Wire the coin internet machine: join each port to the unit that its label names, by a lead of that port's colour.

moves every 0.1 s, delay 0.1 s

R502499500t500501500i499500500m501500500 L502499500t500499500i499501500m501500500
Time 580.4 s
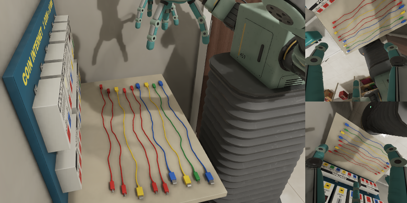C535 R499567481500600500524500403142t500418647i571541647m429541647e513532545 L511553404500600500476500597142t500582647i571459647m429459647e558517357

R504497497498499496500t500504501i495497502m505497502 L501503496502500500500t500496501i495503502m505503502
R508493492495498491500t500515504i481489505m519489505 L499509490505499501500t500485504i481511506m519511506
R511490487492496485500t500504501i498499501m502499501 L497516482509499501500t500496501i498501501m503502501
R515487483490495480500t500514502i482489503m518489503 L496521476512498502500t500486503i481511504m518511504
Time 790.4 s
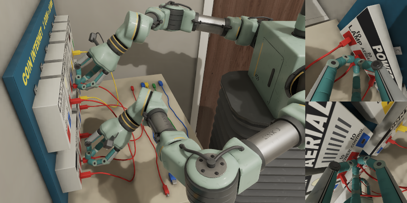C535 R442593411427566482564575516004t500496643i512505645m489505646e514565485 L451633373428566480436425484003t500503644i512494646m488495646e525591322

R497500501 L496500498
R496500501t500506497m516492491 L495500498
R494500501 L494499497
R493500500 L493499497
R492501500 L493500497
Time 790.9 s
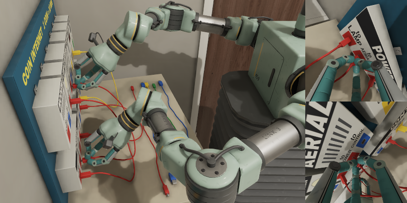C535 R441593411427566482564575517004t500496643i512505645m489505646e514566485 L451633373428566480436425484003t500503644i512494646m488494646e525591322

R492501500 L492500496
Lt500496497i484509490
R494501501
hold
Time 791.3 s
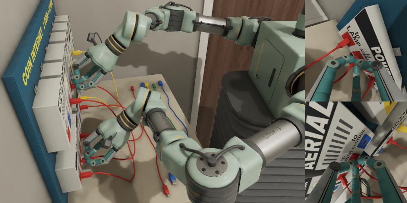C535 R440593411427566482564575516004t500496643i512505645m489505646e513566484 L450633372428566480436425484003t500502643i512494646m488494646e525591322

hold
hold
Lt500493496i478513485m523511484
L494501496i477513484m525512483
L493500496
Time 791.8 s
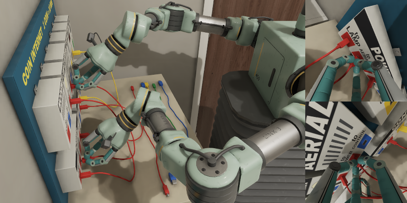C535 R440593411427566482564575516004t500496643i512505645m489505646e513566484 L450632372428566480436425484002t500501642i512495645m489495645e525591322

Lt500493496i476513483
L492501495
hold
Lt500491494i477512485m523512485
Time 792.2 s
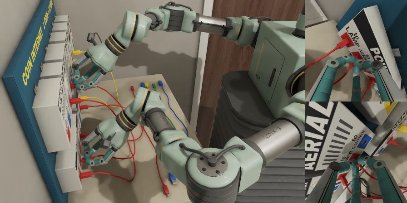C535 R440593411427566482564575516004t500496643i512505645m489505646e513566484 L450632372428566480436425484001t500501642i511495645m489495645e525591322

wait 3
R497500501t500507496i481491488m519490488 L495501497
R498500501t500508495i479490487m521489486 L497500498t500493496i478511486m522511486
R500499501t500509495i479490486 L499499499499499501500
R501498501t500507496i483492490m516491490 L500499500499499502500t500495497i483508490m517508490
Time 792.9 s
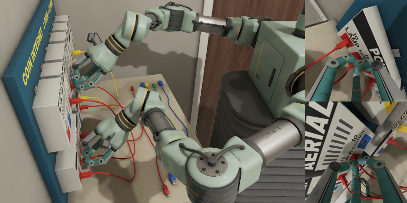C535 R440593411427566482564575516004t500496643i512505645m489505645e513566484 L449632372428566480436425484001t500500641i511495645m489495645e525591322

Rt500502499i494497497m506497497 Lt500498499i494503497m506503497
R502498501t500499500i501500500m499501500 L500499500499499503500t500501500i501500500m500499500
Rt500498500i502501500m498501500 L500499500499500503500t500502500i501499500m499499500
Rt500496500i502502500m498502500 L500500500499500503500t500504501i502499500m498499500
